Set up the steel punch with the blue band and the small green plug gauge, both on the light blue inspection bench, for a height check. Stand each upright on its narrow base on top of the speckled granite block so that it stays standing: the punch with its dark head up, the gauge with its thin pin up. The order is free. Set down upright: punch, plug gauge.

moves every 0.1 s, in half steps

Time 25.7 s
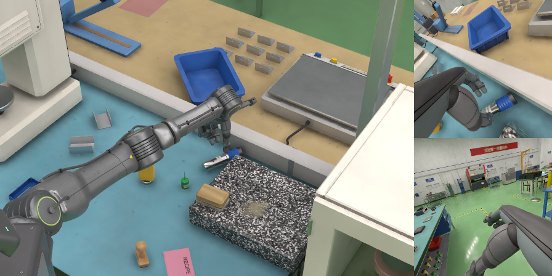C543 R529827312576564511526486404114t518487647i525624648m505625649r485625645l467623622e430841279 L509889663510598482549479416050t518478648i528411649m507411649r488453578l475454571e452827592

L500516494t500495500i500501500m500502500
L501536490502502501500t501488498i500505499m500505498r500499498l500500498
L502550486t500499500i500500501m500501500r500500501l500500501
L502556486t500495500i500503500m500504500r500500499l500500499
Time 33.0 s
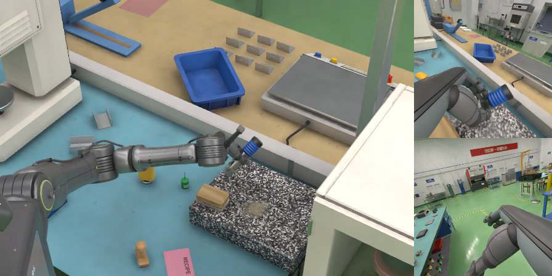C543 R529811312576564511526486404114t518487647i525624648m505625649r485625645l467623622e430824279 L524860617563574524546490412025t516468648i528425649m507425649r488448566l474450561e422841589

L529496404529494459500
L528500406529494459500
L530502407529494459500
L530506409529494459500t506472491
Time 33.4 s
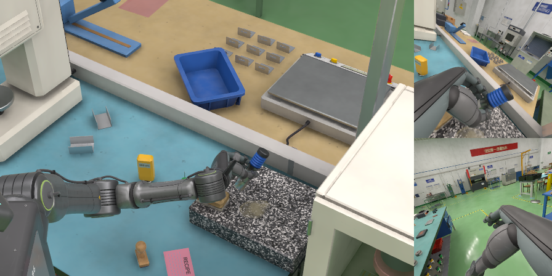C543 R529811312576564511526486404114t518487647i525624648m505625649r485625645l467623622e430824279 L530860603576554536547493412025t516468648i528426649m507425649r488448566l474450561e424859571

L530508409529494459500
L530512409529494459500
L529516411529494461500
L529520411530496461500
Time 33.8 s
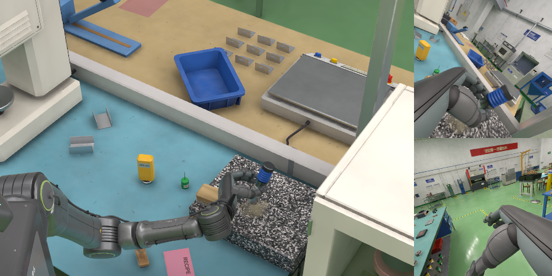C543 R529811312576564511526486404114t518487647i525624648m505625649r485625645l467623622e430824279 L536861590584531546549497413025t516468648i528426649m507425649r488448566l474450561e425873548

L531522409528496462500
L534524408525496466500
L531522417518498474500
L524516434t508472491
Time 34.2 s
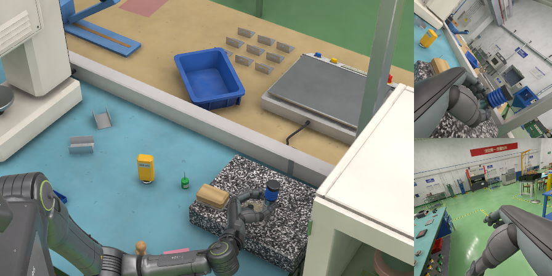C543 R529811312576564511526486404114t518487647i525624648m505625649r485625645l467623622e430824279 L542865576586508551551500414025t516468648i528426649m507425649r488448566l474450561e428880528

L515510458507500492500
L504502478
hold
L498496499
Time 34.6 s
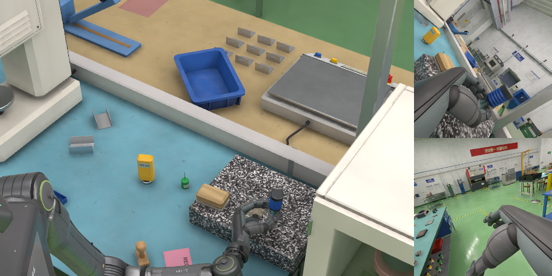C543 R529811312576564512526486404114t518487647i525624648m505625649r485625645l467623622e429824278 L544866570586503551551501414025t517468648i528426649m507425649r488448566l474450561e430880522

hold
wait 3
L497496503
L496498505
hold
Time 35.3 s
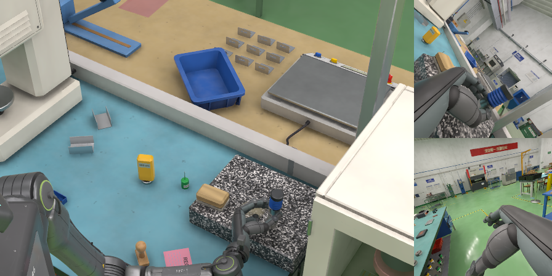C543 R529811312576564512526486404114t518487647i525624648m505625649r485625645l467623622e429824278 L544866571586503551551500414025t517468648i528426649m507425649r488448566l474450561e430880522

hold
hold
L498504501497500497500
L498512501493500494500
L498522501492500491500
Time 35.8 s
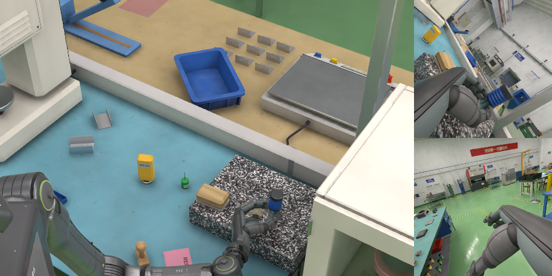C543 R529811312576564512526486404114t518487647i525624648m505625649r485625645l467623622e429824278 L544867571586503551551499414025t517468648i528426649m507425649r488448566l474450561e429880523

L498528501493500489500
L498526501494500492500
L498520501
hold
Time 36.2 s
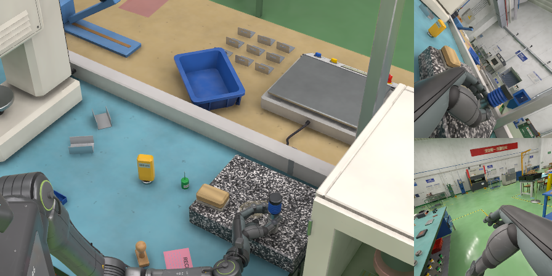C543 R529811312576564512526486404114t518487647i525624648m505625649r485625645l467623622e429824278 L544872571586501551551494414025t517468648i528426649m507425649r488448566l474450561e429880522

hold
hold
hold
L498502501t504485497i499507498m500507498
L498504501t499500500i500501500m500501500
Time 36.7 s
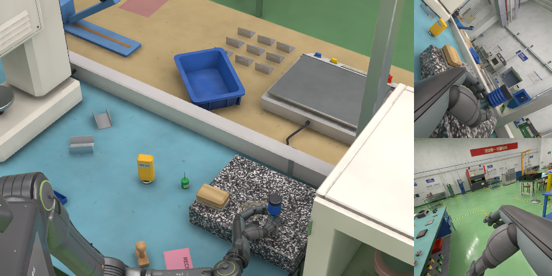C543 R529811312576564512526486404114t518487647i525624648m505625649r485625645l467623622e429824278 L544873571586501551551493414026t517469648i527426649m507425649r488448566l474450561e429880522

Lt500501500i500499500m500499500
hold
Lt500500499i500499500m500499500
Li500499500m500499500
Lt500504500i500495500m500495500r500500501
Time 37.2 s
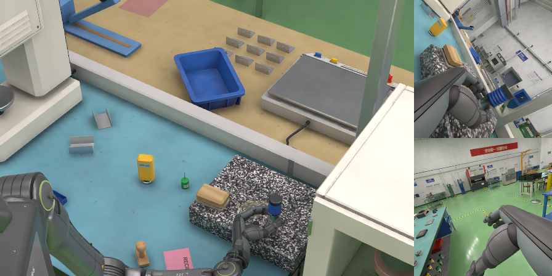C543 R529811312576564512526486404114t518487647i525624648m505625649r485625645l467623622e430824279 L544873571586501551551493414030t517471648i528423650m507423650r488448566l474450561e429880522

Lt501507500i500491499m500491499r500500504l500500503
Lt501508501i500489500m500489500r500503507l501503506
Lt501508500i500489500m500489500r500505506l501503507
Lt501508500i501490500m500490500r500502506
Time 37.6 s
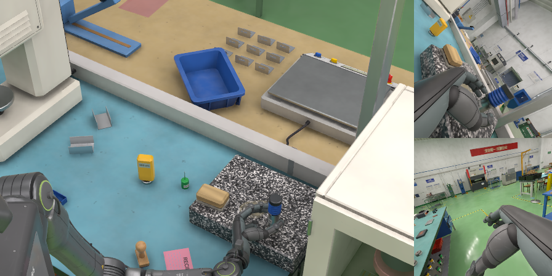C543 R529811312576564512526486404114t518487647i525624648m505625649r485625645l467623622e430824279 L544873571586501551551493414053t517481648i528410649m507409649r488453574l474453567e429880522

Lr500500505
Lt500503500l500500502
L492496498
L483494493
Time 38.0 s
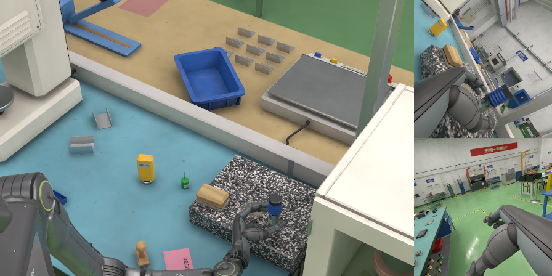C543 R529811312576564512526486404114t518487647i525624648m505625649r485625645l467623622e430824279 L544873571586501551551493414062t518485648i529405649m507404649r488452578l474453570e429880522

L469488484l501501501
L449480474t500499500
L426470469499498502500
L401458476496496505500
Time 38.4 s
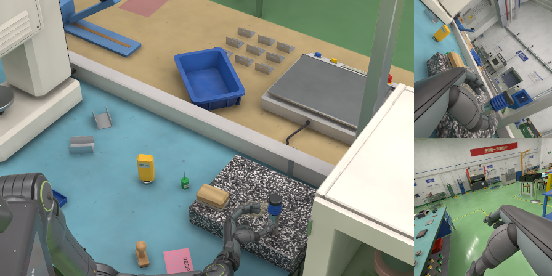C543 R529811312576564512526486404114t518487647i525624648m505625649r485625645l467623622e430824279 L536870567586502551551493414061t518484648i529405649m507404649r488452578l475454571e423883518

L388450504493492510500
L391450544487488515500
L402454583485484521500
L415460610482482524500
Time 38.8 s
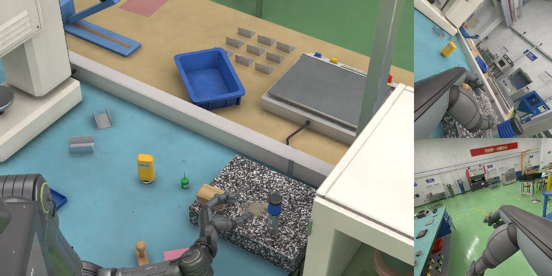C543 R529811312576564512526486404114t518487647i525624648m505625649r485625645l467623622e430824279 L519863573582513556557492418061t518484648i529405649m507404649r488452578l475454571e412884522

L418472619482480526500
L414486618482478526500
L406504612481478528500
L400520604481478528500
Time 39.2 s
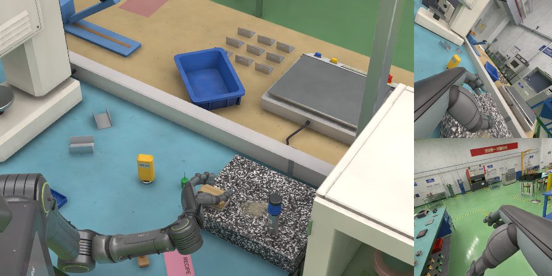C543 R529811312576564512526486404114t518487647i525624648m505625649r485625645l467623622e430824279 L505862591573530562566493425061t518484648i529405649m507404649r488452578l475454571e408878545

L394536596481478528500
L392550587481478528500
L391558578482480526500
L391564570482480526500
